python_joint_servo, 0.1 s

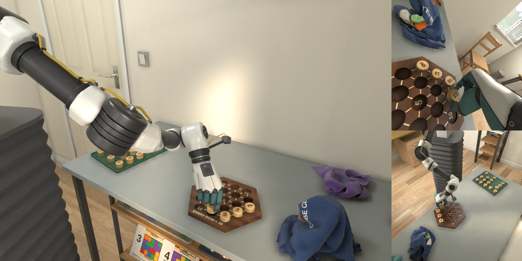R joints -23 56 83 36 -94 146, 147 -639 830, 0 0 -100, -85 -52 0, 16, tips 15 25 124, 15 67 125, 6 45 63, -11 43 56, -22 42 51. Torso joints 448. Base. Camera -492 -715 1359, 90 18 -40, 19 -98 -1
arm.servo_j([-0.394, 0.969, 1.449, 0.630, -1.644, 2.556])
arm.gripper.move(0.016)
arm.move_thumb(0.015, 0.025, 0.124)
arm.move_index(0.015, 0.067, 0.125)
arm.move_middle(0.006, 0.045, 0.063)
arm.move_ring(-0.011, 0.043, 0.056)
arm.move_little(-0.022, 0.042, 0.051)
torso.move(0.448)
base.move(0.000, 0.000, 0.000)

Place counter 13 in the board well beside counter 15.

arm.servo_j([-0.390, 0.960, 1.443, 0.619, -1.641, 2.552])
arm.gripper.move(0.001)
arm.move_thumb(0.016, 0.037, 0.121)
arm.move_index(0.017, 0.055, 0.122)
arm.move_middle(0.006, 0.045, 0.062)
arm.move_little(-0.021, 0.041, 0.051)
